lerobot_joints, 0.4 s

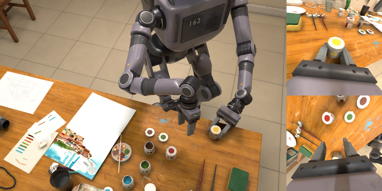R joints 64 40 -43 92 -125 112 123, 525 -307 132, 20 -11 -97, -98 -1 -20, 56. L joints 47 -6 -50 53 -97 34 -57, 559 -166 19, 31 -89 -34, -94 -33 1, 43. Torso joints 270. Camera 936 -654 1055, -55 23 -80, 44 90 -4
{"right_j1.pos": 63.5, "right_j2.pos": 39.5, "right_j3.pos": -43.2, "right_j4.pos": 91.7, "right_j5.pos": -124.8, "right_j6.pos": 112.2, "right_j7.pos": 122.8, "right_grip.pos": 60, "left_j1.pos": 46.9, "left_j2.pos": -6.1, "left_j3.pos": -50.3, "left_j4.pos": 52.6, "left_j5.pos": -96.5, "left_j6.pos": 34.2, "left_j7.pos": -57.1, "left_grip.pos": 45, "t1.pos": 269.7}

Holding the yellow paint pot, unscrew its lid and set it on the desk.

{"right_j1.pos": 74.0, "right_j2.pos": 27.2, "right_j3.pos": -58.0, "right_j4.pos": 74.8, "right_j5.pos": -115.7, "right_j6.pos": 107.5, "right_j7.pos": 148.5, "right_grip.pos": 60, "left_j1.pos": 46.9, "left_j2.pos": -6.1, "left_j3.pos": -50.3, "left_j4.pos": 52.6, "left_j5.pos": -96.5, "left_j6.pos": 34.2, "left_j7.pos": -57.2, "left_grip.pos": 35, "t1.pos": 269.5}
